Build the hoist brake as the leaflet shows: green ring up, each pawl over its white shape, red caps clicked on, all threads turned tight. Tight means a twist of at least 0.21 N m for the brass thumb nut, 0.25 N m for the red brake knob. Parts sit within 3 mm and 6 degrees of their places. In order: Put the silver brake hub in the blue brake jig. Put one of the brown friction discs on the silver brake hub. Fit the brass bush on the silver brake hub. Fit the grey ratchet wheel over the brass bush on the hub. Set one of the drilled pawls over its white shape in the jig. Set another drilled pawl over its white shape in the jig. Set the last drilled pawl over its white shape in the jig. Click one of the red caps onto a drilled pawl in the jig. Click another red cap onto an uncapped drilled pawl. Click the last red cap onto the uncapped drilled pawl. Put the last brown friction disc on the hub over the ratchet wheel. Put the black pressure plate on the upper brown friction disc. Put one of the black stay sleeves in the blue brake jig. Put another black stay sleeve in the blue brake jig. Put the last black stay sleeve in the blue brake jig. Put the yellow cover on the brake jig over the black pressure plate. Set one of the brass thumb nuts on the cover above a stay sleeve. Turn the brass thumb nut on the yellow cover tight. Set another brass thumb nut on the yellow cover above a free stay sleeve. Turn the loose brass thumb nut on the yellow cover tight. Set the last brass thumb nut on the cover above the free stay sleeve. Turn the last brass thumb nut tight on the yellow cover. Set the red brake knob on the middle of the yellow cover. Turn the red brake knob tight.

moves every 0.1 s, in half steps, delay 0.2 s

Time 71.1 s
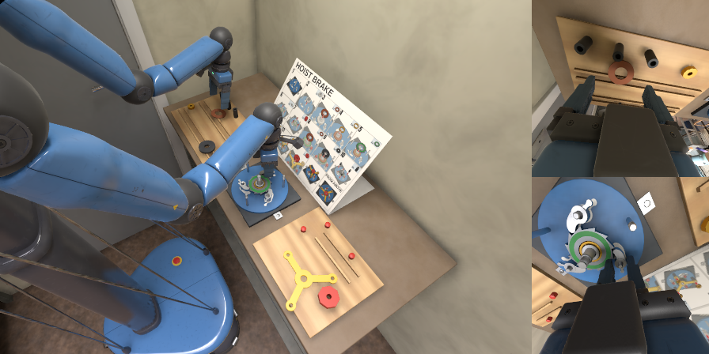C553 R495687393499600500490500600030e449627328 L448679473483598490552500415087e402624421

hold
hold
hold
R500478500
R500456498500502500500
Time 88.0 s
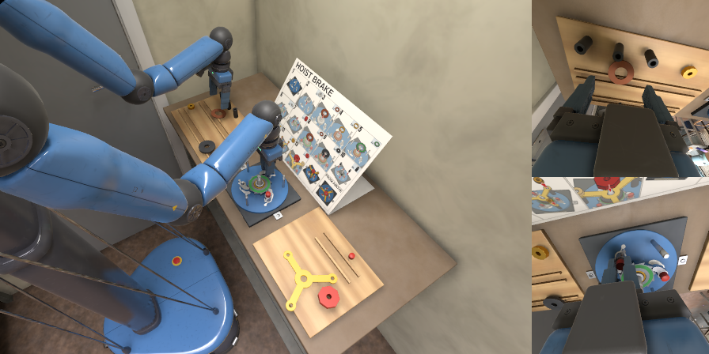C553 R495685393500600500551500414015e449627328 L448679473483598490552500415087e402624421

R500508500
R500518500
R500520500
R500524500
R500526500
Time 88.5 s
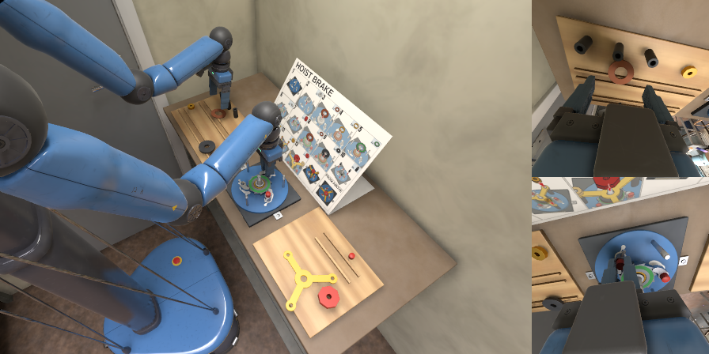C553 R495686393500600500551500414015e449627328 L448679473483598490552500415087e402624421

hold
hold
hold
R500518500
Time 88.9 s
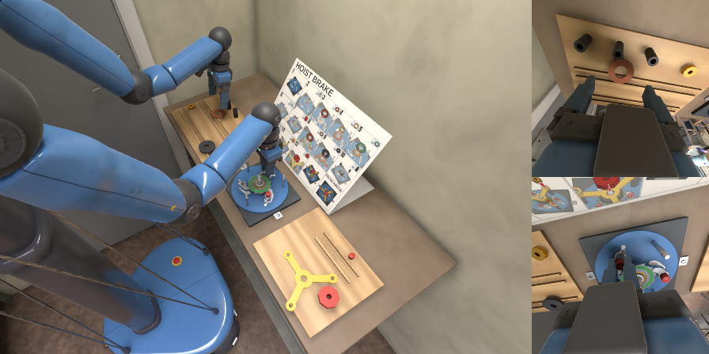C553 R495686393501600500551500414015e449627328 L447678473484598491552500415087e402624421

R500508500
R500502500
R500496500
hold
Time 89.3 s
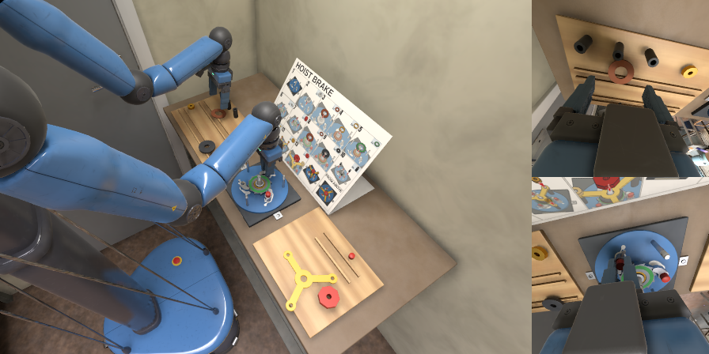C553 R495686393500600500551500414015e449627328 L448679473483598490552500415087e402624421

hold
R500496500502500500510
R500496500500500500508
hold
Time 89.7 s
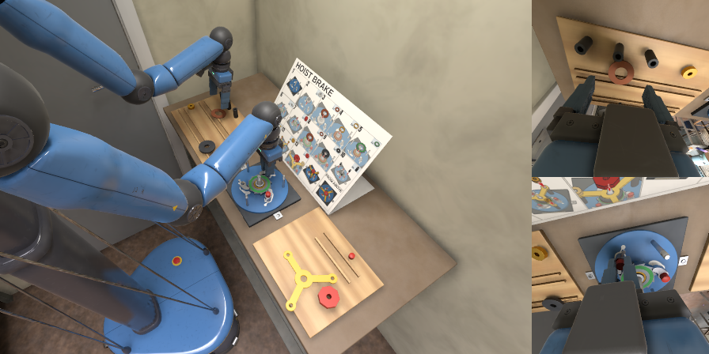C553 R495686393500600500551500414015e449627328 L448679473483598490552500415087e402624421

hold
R500496500
hold
hold
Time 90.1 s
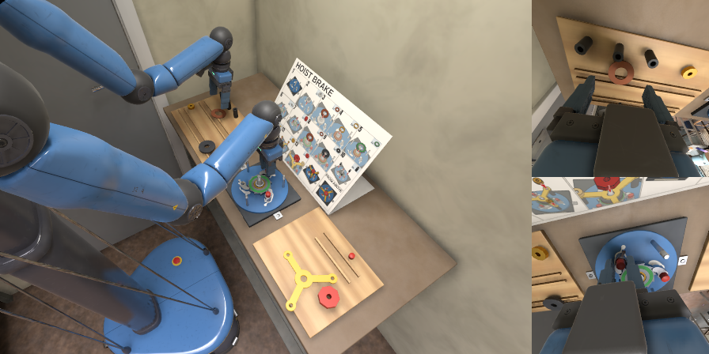C553 R495685393500600500551499414023e449627328 L448679473483598490552500415087e402624421

hold
hold
R500482500500500500504
R500462498
R507450490
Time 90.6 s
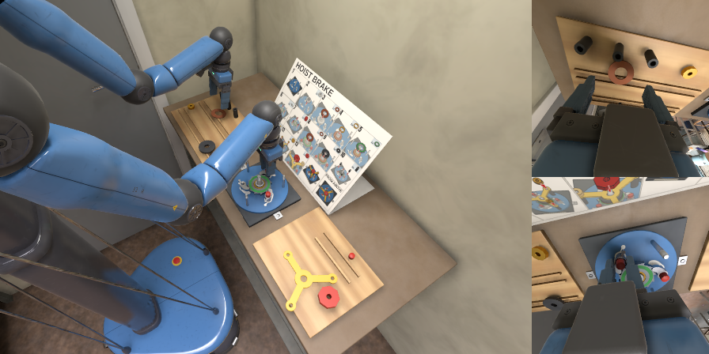C553 R495685393500600499551499414023e449627328 L448679473483598490552500415087e402624421

R519448477
R536466458
R551488439
R564498422
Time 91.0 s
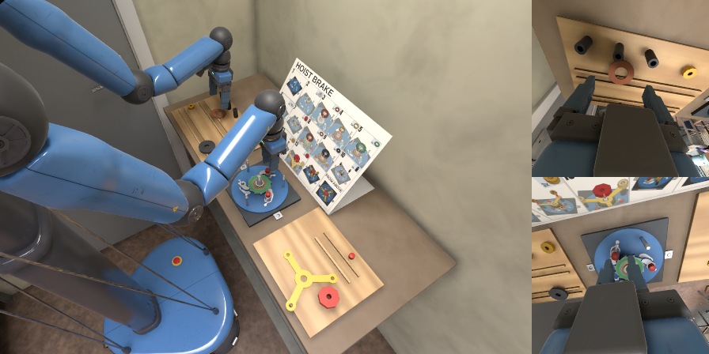C553 R498674390500600500551500414027e450627327 L448679473483598490552500415087e402624421

R569500414
R571502410
R573500410500498500500
R575500412
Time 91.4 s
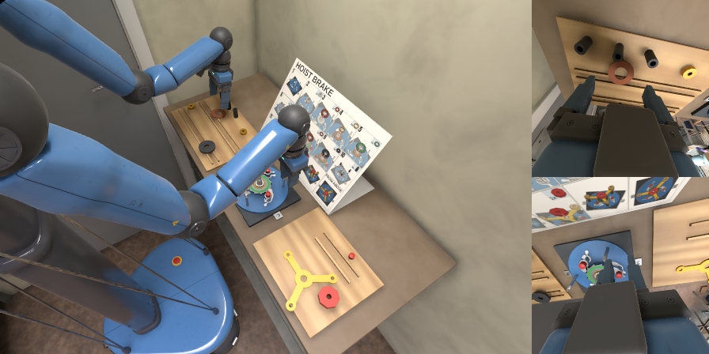C553 R512673372500600500551500414027e453628321 L448679473483598490552500415087e402624421

R573500414
R573500412
R573500412
R575498412
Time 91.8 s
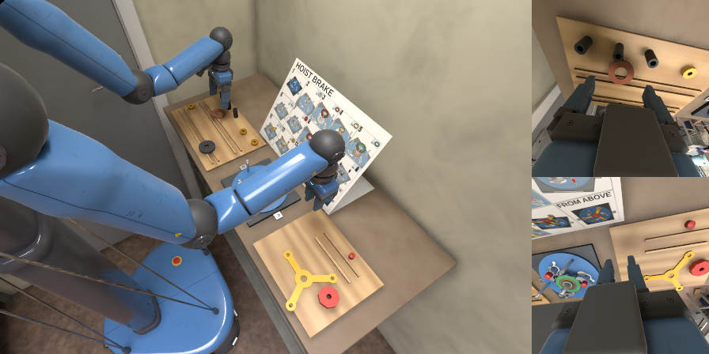C553 R529674353500600500552501415027e458627316 L448679473483598490552500415087e402624421

R571500412
R564502422
R552508437
R538532456
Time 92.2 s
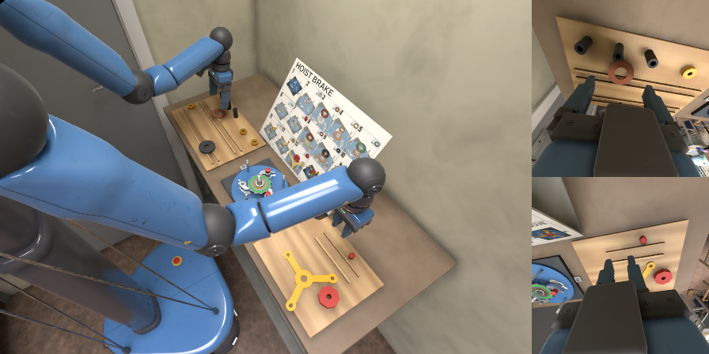C553 R545674333499600500552501415027e468624311 L448679473483598490552500415087e402624421

R522552473
R509548489
R502532498
R498516500
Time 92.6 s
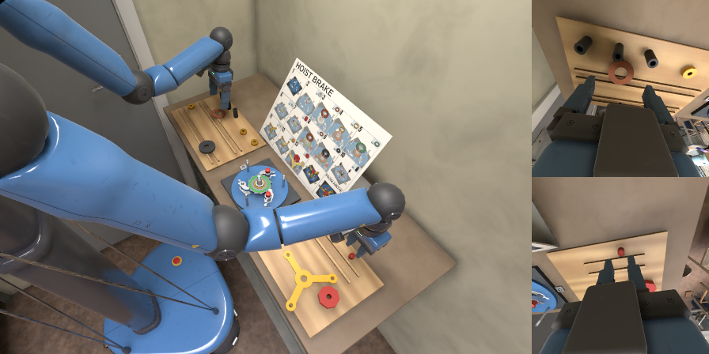C553 R552682324499600500552500415027e474621308 L448679473483598490552500415087e402624421

hold
hold
hold
R500500500
